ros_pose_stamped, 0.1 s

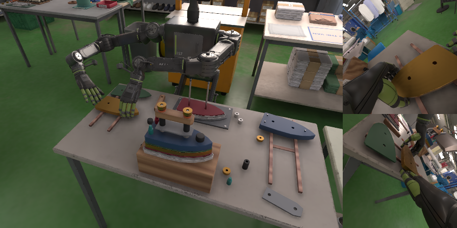R 487 -415 -19, 22 -1 -97, 41 91 9, 28, tips 55 104 75, 27 143 97, 4 151 104, -17 145 97, -40 123 85. L 538 -156 19, 0 -5 -100, -100 6 0, 68, tips 14 -5 125, 21 -90 125, 4 -86 125, -13 -83 122, -28 -85 109. Base. Camera 1231 305 667, -72 -26 -64, -34 94 0
right_pose: {position: {x: 0.4874, y: -0.4149, z: -0.0194}, orientation: {x: 0.214, y: 0.970, z: 0.021, w: 0.110}}
right_gripper: {position: 0.0284}
right_thumb: {thumb_x: 0.0553, thumb_y: 0.1040, thumb_z: 0.0746}
right_index: {index_x: 0.0269, index_y: 0.1435, index_z: 0.0969}
right_middle: {middle_x: 0.0040, middle_y: 0.1514, middle_z: 0.1038}
right_ring: {ring_x: -0.0173, ring_y: 0.1446, ring_z: 0.0972}
right_little: {little_x: -0.0402, little_y: 0.1230, little_z: 0.0851}
left_pose: {position: {x: 0.5384, y: -0.1558, z: 0.0187}, orientation: {x: 0.686, y: -0.727, z: 0.019, w: 0.018}}
left_gripper: {position: 0.0682}
left_thumb: {thumb_x: 0.0144, thumb_y: -0.0049, thumb_z: 0.1248}
left_index: {index_x: 0.0213, index_y: -0.0903, index_z: 0.1254}
left_middle: {middle_x: 0.0038, middle_y: -0.0859, middle_z: 0.1249}
left_ring: {ring_x: -0.0127, ring_y: -0.0831, ring_z: 0.1218}
left_little: {little_x: -0.0277, little_y: -0.0854, little_z: 0.1088}
base: {forward: 0.0000, left: 0.0000, turn_left: 0.000}

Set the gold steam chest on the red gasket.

right_pose: {position: {x: 0.4879, y: -0.4121, z: -0.0200}, orientation: {x: 0.214, y: 0.970, z: 0.021, w: 0.110}}
right_gripper: {position: 0.0288}
right_thumb: {thumb_x: 0.0557, thumb_y: 0.1038, thumb_z: 0.0746}
right_index: {index_x: 0.0268, index_y: 0.1432, index_z: 0.0968}
right_middle: {middle_x: 0.0041, middle_y: 0.1509, middle_z: 0.1037}
right_ring: {ring_x: -0.0174, ring_y: 0.1444, ring_z: 0.0975}
right_little: {little_x: -0.0403, little_y: 0.1230, little_z: 0.0851}
left_pose: {position: {x: 0.5384, y: -0.1559, z: 0.0189}, orientation: {x: 0.687, y: -0.727, z: 0.019, w: 0.018}}
left_gripper: {position: 0.0533}
left_thumb: {thumb_x: 0.0160, thumb_y: -0.0170, thumb_z: 0.1248}
left_index: {index_x: 0.0206, index_y: -0.0782, index_z: 0.1255}
left_middle: {middle_x: 0.0038, middle_y: -0.0842, middle_z: 0.1248}
left_ring: {ring_x: -0.0128, ring_y: -0.0829, ring_z: 0.1218}
left_little: {little_x: -0.0277, little_y: -0.0855, little_z: 0.1087}
